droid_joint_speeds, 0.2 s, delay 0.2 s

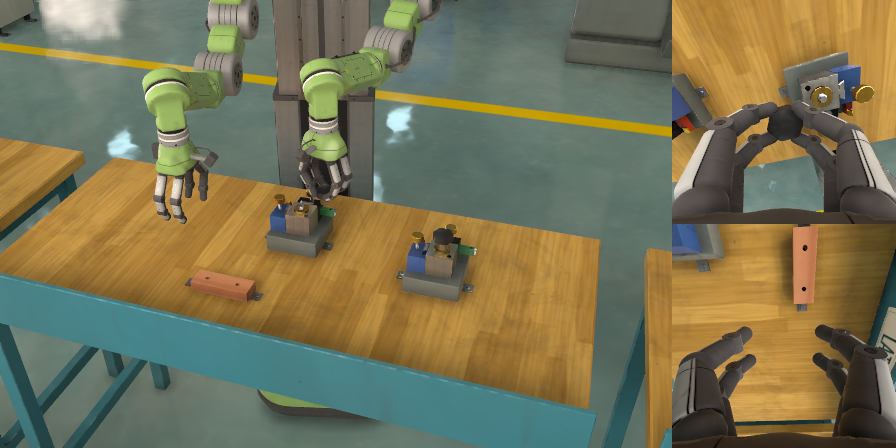R joints 6 -7 58 63 118 150 129, 506 -239 172, 0 0 -100, 96 -28 0, 69, tips 18 -42 147, 18 43 147, -18 43 147, -18 -43 147. L joints -25 -35 87 52 48 -131 131, 412 44 155, 0 0 -100, -53 -85 0, 14, tips 20 15 145, 18 -15 145, -18 -14 145, -18 16 145. Torso joints 845. Base. Camera 1732 171 991, -82 -7 -57, -7 100 -2

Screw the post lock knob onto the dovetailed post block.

[0.00, 0.00, 0.00, 0.00, 0.00, 0.00, 0.00, 0.45, 0.000, 0.000, 0.000, 0.000, 0.000, 0.000, 0.000, 0.000, 0.000, 0.000, 0.000, 0.000, -0.20, 0.12, -0.04, -0.17, -0.07, 0.12, 0.32, 1.00, 0.000, 0.010, 0.009, 0.000, -0.009, 0.010, 0.000, -0.009, 0.010, 0.000, 0.009, 0.011, -0.001, 0.000, 0.000, 0.00]
